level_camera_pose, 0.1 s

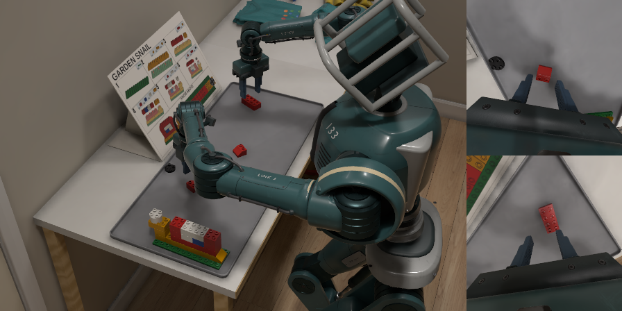R 50 1112 1608, 0 100 -1, 82 0 57, 46. L -117 1129 1233, -2 100 -1, 67 0 -74, 46. Base. Camera 1188, 0 65 76, 100 1 0
R512778652500600499582500557046 L471782558498600499567500426046 B500500500

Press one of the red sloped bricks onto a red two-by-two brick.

R513783658500600499576500565046
